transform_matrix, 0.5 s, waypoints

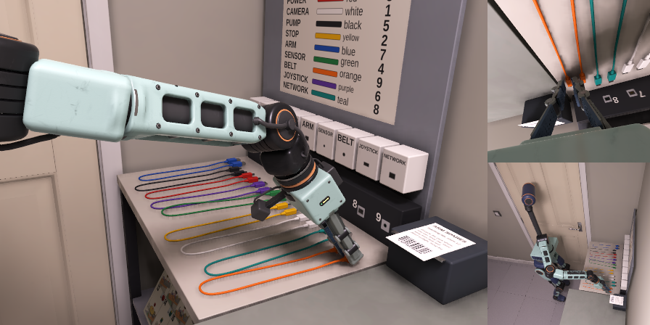R 695 -256 28, 57 -4 -82, 6 100 0, 18. Base. Camera 249 -744 405, 42 84 -33, 90 -44 1
matrix: -0.816 0.062 0.575 0.695 0.050 0.998 -0.037 -0.256 -0.576 -0.001 -0.817 0.028; gripper: 0.018
base: 0.000 0.000 0.000

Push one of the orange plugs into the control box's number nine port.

matrix: -0.816 0.063 0.575 0.696 0.050 0.998 -0.038 -0.256 -0.576 -0.002 -0.817 0.024; gripper: 0.000
